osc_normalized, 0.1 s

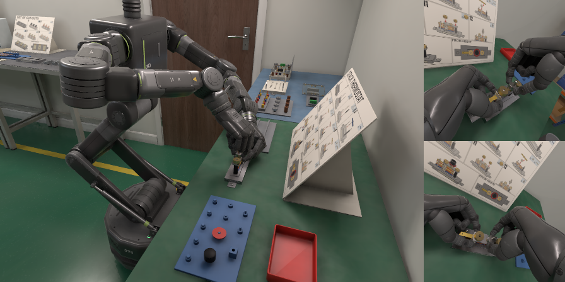R 511 -298 69, 0 0 -100, 97 -26 0, 6, tips 14 31 124, 16 60 125, 6 44 69, -10 41 61, -21 40 56. L 513 -265 34, -32 -82 -47, -93 36 0, 6, tips 16 -32 125, 15 -61 125, 7 -44 66, -10 -42 58, -22 -41 53. Base. Camera 628 -962 491, -25 83 -50, 95 30 1

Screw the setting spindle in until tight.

[0.000, 0.000, 0.000, 0.002, -0.002, 0.071, 0.89, -0.004, -0.014, 0.004, 0.000, 0.012, 0.003, 0.000, 0.000, 0.000, 0.000, 0.000, 0.000, 0.000, 0.000, 0.000, 0.000, 0.000, 0.000, 0.000, 0.000, 0.000, 1.00, 0.000, 0.000, 0.000, 0.000, 0.000, 0.000, 0.000, 0.000, 0.000, 0.000, 0.000, 0.000, 0.000, 0.000, 0.000, 0.000, 0.000, 0.000]
